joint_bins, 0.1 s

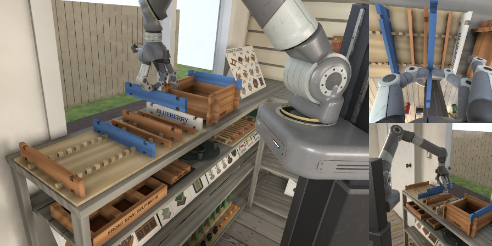R joints -8 42 -64 103 20 72 39, 466 -344 176, -2 -4 -100, -64 -77 5, 5, tips 0 -16 158, 30 98 175, 0 13 160, -30 95 176. Torso joints 790. Base. Camera 434 618 448, -9 -92 -39, -100 7 6

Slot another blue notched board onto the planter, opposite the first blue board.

137 124 128 127 124 130 118 0 128 128 128 128 127 128 128 128 128 128 128 128 128 128 128 128
